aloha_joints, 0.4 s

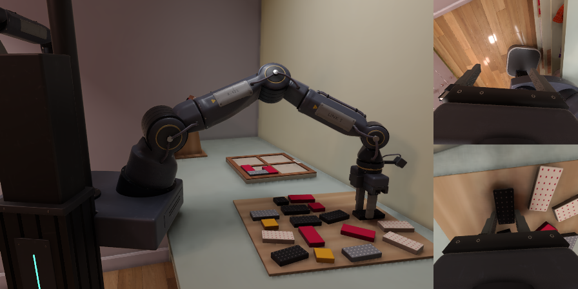R joints 60 52 -50 58 41 64 -27, 143 -766 30, 0 0 -100, -96 -28 0, 38. L joints 1 -4 3 106 -20 80 6, 341 286 314, 0 0 -100, 0 -100 0, 110. Torso joints 523. Base. Camera -722 -454 436, 96 13 -25, 14 -99 -1
[0.019, -0.077, 0.051, 1.843, -0.351, 1.399, 0.097, 1.00, 1.039, 0.912, -0.866, 1.006, 0.716, 1.119, -0.471, 0.35, 0.523, 0.000, 0.000, 0.000]

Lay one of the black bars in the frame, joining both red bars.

[0.020, -0.076, 0.051, 1.843, -0.351, 1.398, 0.096, 1.00, 1.007, 0.865, -0.882, 1.030, 0.691, 1.143, -0.457, 0.29, 0.523, 0.000, 0.000, 0.000]
